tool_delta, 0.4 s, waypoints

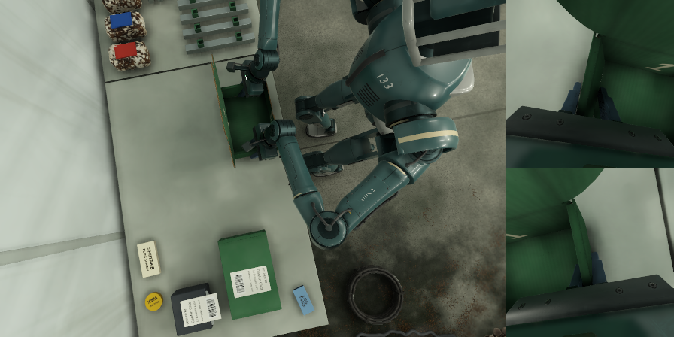R -41 980 422, -39 92 -8, -20 0 98, 9. L 2 974 206, -40 91 -9, -20 0 98, 33. Base. Camera 1822, 0 99 14, 100 0 0

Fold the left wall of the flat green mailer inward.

R497500507500501500497 L501488501500500500484 B500500500
